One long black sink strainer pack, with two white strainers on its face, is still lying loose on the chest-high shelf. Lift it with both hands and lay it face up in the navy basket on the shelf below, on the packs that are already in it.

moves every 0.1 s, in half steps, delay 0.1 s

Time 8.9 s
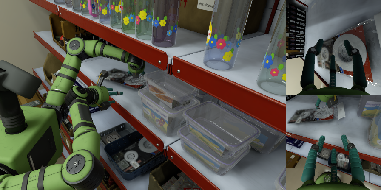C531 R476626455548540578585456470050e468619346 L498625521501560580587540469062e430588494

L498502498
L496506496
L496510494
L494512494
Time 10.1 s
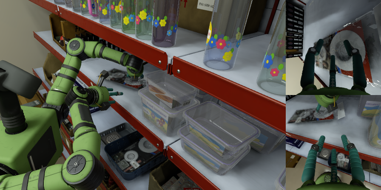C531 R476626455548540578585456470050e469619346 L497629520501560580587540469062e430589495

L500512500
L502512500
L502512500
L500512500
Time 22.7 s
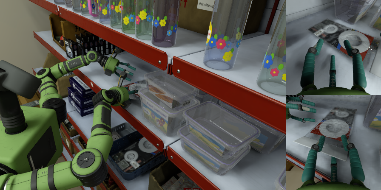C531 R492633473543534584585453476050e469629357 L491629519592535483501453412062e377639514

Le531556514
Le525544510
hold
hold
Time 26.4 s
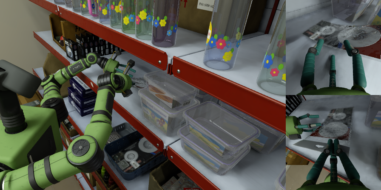C531 R493621474534546582594474476005e466621362 L491631517592534480499453412062e380648515

hold
hold
hold
hold
hold
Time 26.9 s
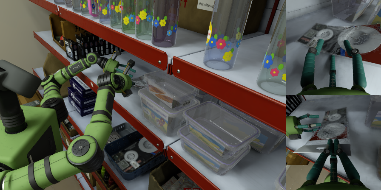C531 R493621474534546582594474476005e466621362 L491631517592534480499453412062e380648515

hold
hold
hold
hold
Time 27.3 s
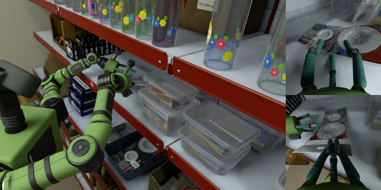C531 R493621474534546582594474476005e466621362 L491631517592534480499453412062e380648515

hold
hold
hold
hold
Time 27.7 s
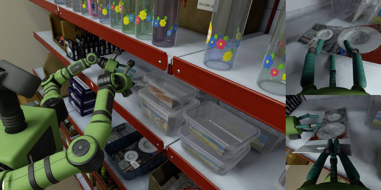C531 R493621474534546582594474476005e466621362 L491631517592534480499453412062e380648515

hold
hold
hold
hold
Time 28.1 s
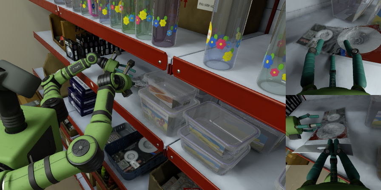C531 R493621474534546582594474476005e466621362 L491631517592534480499453412062e380648515

hold
hold
hold
hold
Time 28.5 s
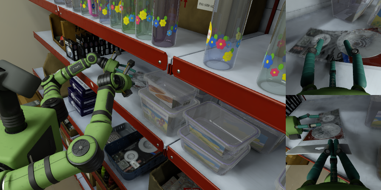C531 R493621474534546582594474476003e466621362 L491631517592534480499453412062e380648515

hold
hold
hold
hold
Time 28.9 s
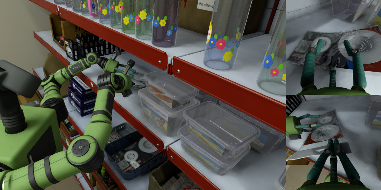C531 R493621474534546582594474476003e466621362 L491631517592534480499453412062e380648515

hold
hold
hold
L513496491500498500500
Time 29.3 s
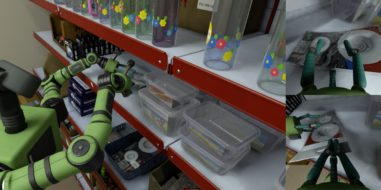C531 R493621474534546582594474476003e466621362 L491631517592534480499453412062e380648515

L527494482500496500500
L538494473500496500500
L544498471500496500500
L546500471e529486512
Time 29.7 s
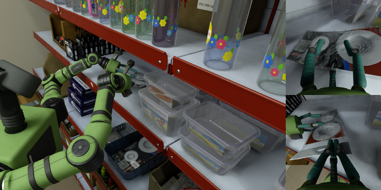C531 R493621474534546582594474476004e466621362 L495631514592534482500453412062e383646517

L542502475e531490512
L531500482
hold
L508500495
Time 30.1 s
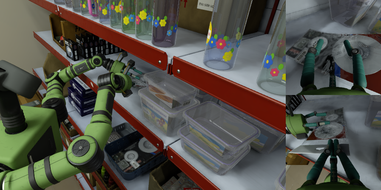C531 R493621474534546582594474476004e466621363 L501631511592534483501453412062e387645518

hold
hold
hold
hold
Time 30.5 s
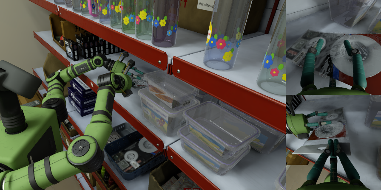C531 R493621474534546582594474476003e466621363 L501631510592534483501453412062e387644518

hold
L500500500
hold
hold
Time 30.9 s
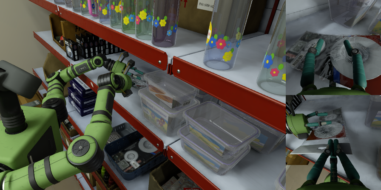C531 R493621474534546582594474476003e466621363 L501631510592534483501453412062e387644518

hold
R500500500500500502500
hold
hold
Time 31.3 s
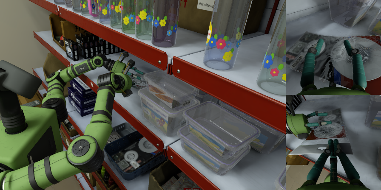C531 R493621474534546582594475476003e466621363 L501631510592534483501453412062e387644518

hold
hold
hold
hold
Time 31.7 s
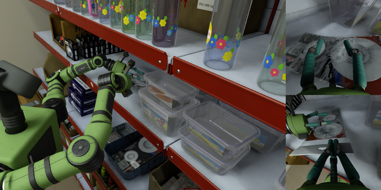C531 R493621474533546582594475476003e466621363 L501631510592534483501453412062e387644518

hold
hold
hold
hold
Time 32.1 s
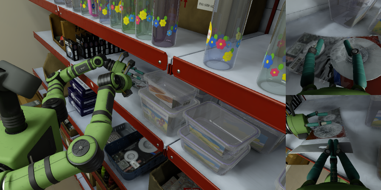C531 R493621474533546582594475476003e466621363 L501631510592534483501453412062e387644518

hold
hold
hold
hold
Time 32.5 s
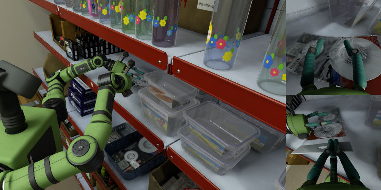C531 R493621474533546582594475476004e466621363 L501631510592534483501453412062e387644518

hold
hold
hold
R500500500500500500497
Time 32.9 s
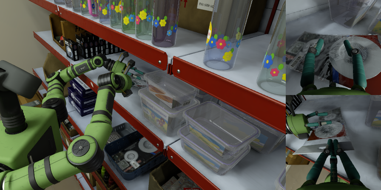C531 R493621474533546582594475476004e466621363 L501631510592534483501453412062e387644518

hold
hold
hold
hold
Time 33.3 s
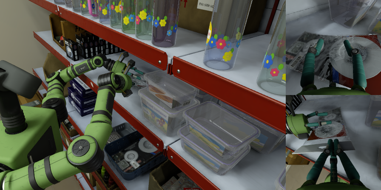C531 R493621474533546582594475476005e466621363 L501631510592534483501453412062e387644518

hold
hold
hold
hold
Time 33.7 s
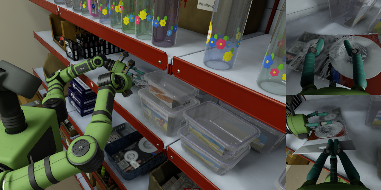C531 R493621474533546582594475476005e466621363 L501631510592534483501453412062e387644518

hold
hold
hold
L478500504500494500500
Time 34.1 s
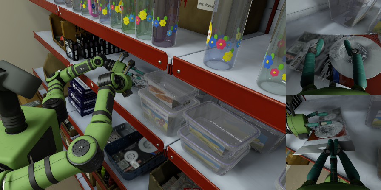C531 R493621474533546582594475476005e466621363 L501631510592534483501453412062e387644518

L456500507500486500500
R500500500 L437502510500480500500
L431502513500478500500
L447502510
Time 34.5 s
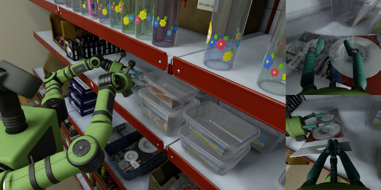C531 R493621474533546582594475476005e466621363 L495631511593534489507453412062e379645515

hold
hold
hold
hold
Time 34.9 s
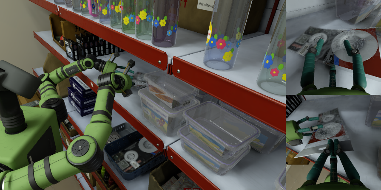C531 R493621474533546582594475476003e466621363 L490631512594534494511453413062e375645513

hold
hold
L500500500500500500460
L500500500500500500460
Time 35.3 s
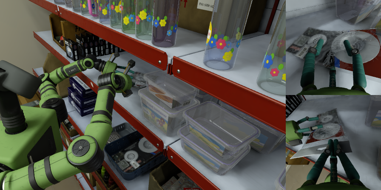C531 R493621474533546582594475476003e466621363 L490631512594534494511453413062e375645513

L500500500500500500460
L500500500500500500460
hold
hold
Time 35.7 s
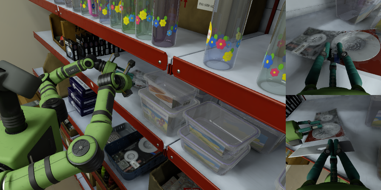C531 R493621474533546582594475476004e466621363 L490631512594534494511453413023e375645513

hold
hold
hold
hold
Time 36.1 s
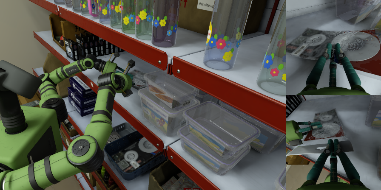C531 R493621474533546582594475476002e466621363 L490631512594534494511453413012e375645513

L500500500500500500495
hold
hold
hold
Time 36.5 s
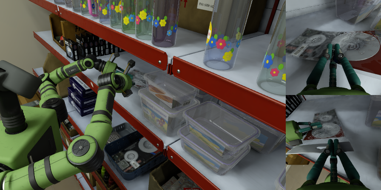C531 R493621474533546582594475476004e466621363 L490631512594534494511453413009e375645513

hold
hold
hold
hold
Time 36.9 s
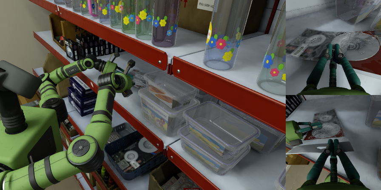C531 R493621474533546582594475476003e466621363 L490631512594534494511453413009e375645513

hold
hold
hold
hold
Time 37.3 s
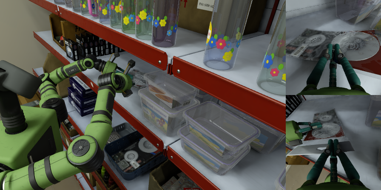C531 R493621474533546582594475476003e466621363 L490631512594534494511453413008e375645513

hold
hold
hold
hold
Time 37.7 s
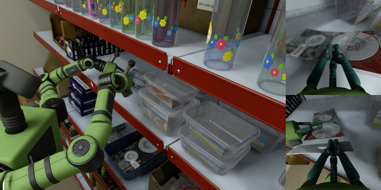C531 R493621474533546582594475476003e466621363 L490631512594534494511453413008e375645513

hold
hold
hold
hold
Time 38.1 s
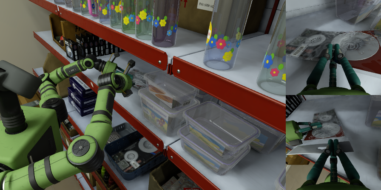C531 R493621474533546582594475476003e466621363 L490631512594534494511453413008e375645513

hold
hold
hold
hold
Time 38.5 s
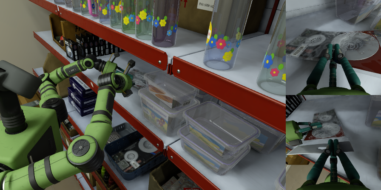C531 R493621474533546582594475476003e466621363 L490631512594534494511452413008e375645513

hold
hold
hold
hold
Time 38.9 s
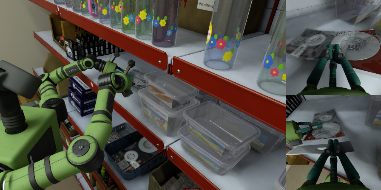C531 R493621474533546582594475476003e466621363 L490631512594534493511452413008e375645513

hold
hold
hold
L500500502500500500496
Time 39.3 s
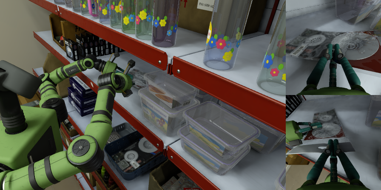C531 R493621474533546582594475476003e466621363 L490631512594534493511452413008e375645513

L500500502500500500497
hold
hold
hold
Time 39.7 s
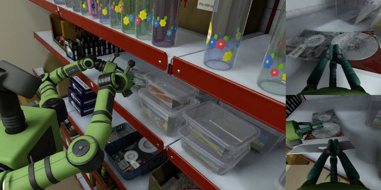C531 R493621474533546582594475476003e466621363 L490631512594534493511452413006e375645513

hold
R498498496 L500500498
R493494482500508498500 L503494486502506500500
R486488465502516496500 L508488469504514498500
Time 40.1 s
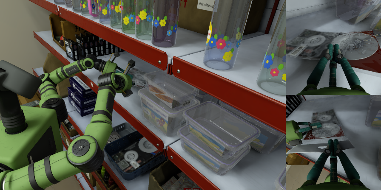C531 R493621474533546582594475476003e466621362 L490631512594534493511452413006e375645513

R478486445504524494500 L512478449506524496500
R471486432508530493500e505480460 L513472433510530493500e535514518
R466490418515534491500e505472427 L512466419515534489500
R460498409523536488500 L510464409523536486500
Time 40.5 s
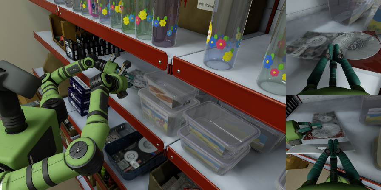C531 R490619466545543578589473464003e467618354 L492628505593532483499455411006e380646515

R459508405533530486500 L500460408533530486500
R457514407541518485500 L486456409541520485500
R459504407543502487500 L466442410543504487500e510482505
R459486407539490491500 L448430411539492489500
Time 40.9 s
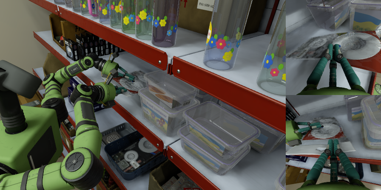C531 R483620452559525576580474446003e469621341 L491622491592529475483471406006e383645517

R458456409526480498500 L434420414528480496500
R456434413512474503500e482492389 L426414419514476501500e555450516
R459426429500476504500e471460406 L429424435502476504500e582454520
R464428446492480505500 L439438452492480505500e600468525
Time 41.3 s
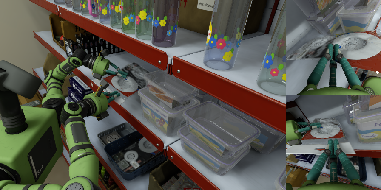C531 R477614438552513584585480451003e468623324 L482610477594530487491486401006e389638519

R469436462488482507500 L448452468488482505500e608468519
R474438470486484507500 L454460477484484505500e587460508
R468428468481484509500 L444458474478484508500e518440493
R455408461471482510500 L428450467471482510500e442418472
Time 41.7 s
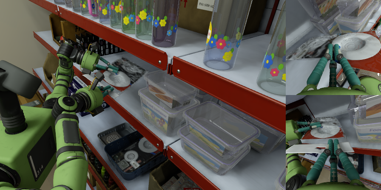C531 R473604432543520588590481460004e463615317 L473602472594533494501480402006e402632520

R439390458463482513500 L413444456463480513500
R427380457455482513500 L404442449457482513500
R421382453453486515500 L407446436453488513500
R422388445449492516500 L417454426451496515500
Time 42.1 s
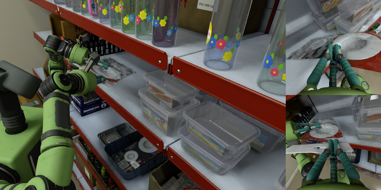C531 R465588426534539586594480471004e455600319 L461594465593538497513462409006e386619513

R425400429451502517500 L433460408453506517500
R427410409455512519500 L446466390455518519500
R432428388465526518500 L465472372463530519500
R443446374473536518500 L482478361473540518500
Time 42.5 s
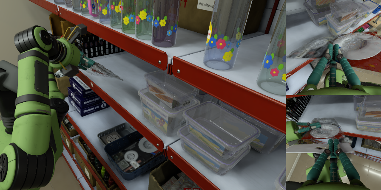C531 R454573415530562572595483475004e443585325 L450588452588544484515442420006e379610506

R457464369483544517500 L504486357481546517500
R469478368489550515500 L518492358489550515500
R477490371495552512500 L528496360495552512500
R479496375499552510500 L535498363499554510500
